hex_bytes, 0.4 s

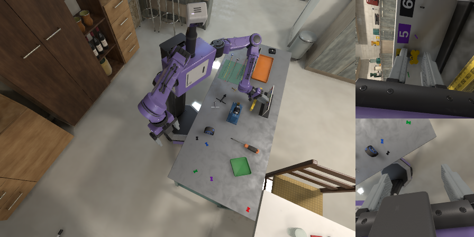R -48 660 257, 19 98 -10, -71 7 -70, 94. L 665 1046 681, 85 36 -39, -33 93 14, 28. Base. Camera 1119, -1 89 45, 100 1 0

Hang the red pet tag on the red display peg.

8008008008008008000008038037B8800800800B9E800800800
